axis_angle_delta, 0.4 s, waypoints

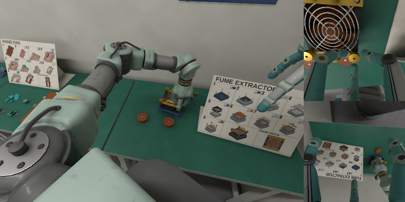R 448 -56 433, 0 0 -100, 0 100 0, 142, tips 0 -82 147, 71 41 147, -71 41 147. L 567 236 101, 0 0 -100, 74 -67 0, 34, tips 0 25 147, 22 -12 147, -22 -13 147. Base. Head 38 46. Camera 90 51 644, 54 43 -72, 62 -79 0

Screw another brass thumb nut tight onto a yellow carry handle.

right position: 0.0 0.0 0.0; rotation: 0.41 0.91 0.05 0.1
left position: 0.0 -0.1 -0.3; rotation: -0.06 0.00 1.00 1.9; gripper: 3.0; thumb: 0.0 -0.4 0.0; index: -0.4 0.2 0.0; middle: 0.3 0.2 0.0
base: 0.0 0.0 0.0
